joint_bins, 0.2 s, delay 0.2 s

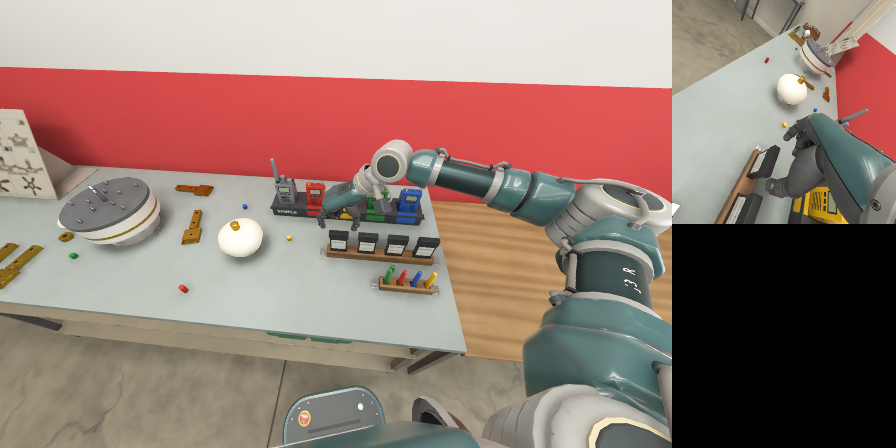R joints 82 54 -86 108 99 -55 -26, 495 -81 932, 0 0 -100, 26 97 0, 44, tips 15 7 125, 15 87 126, 6 44 74, -10 40 66, -22 39 60. Torso joints 668. Base. Head -9 50. Camera 130 -16 1385, 63 -10 -77, -16 -99 0

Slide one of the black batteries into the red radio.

129 129 128 129 128 128 128 117 128 128 128 128 128 128 128 128 128 128 128 128 128 128 128 120 128 128 128 128 128
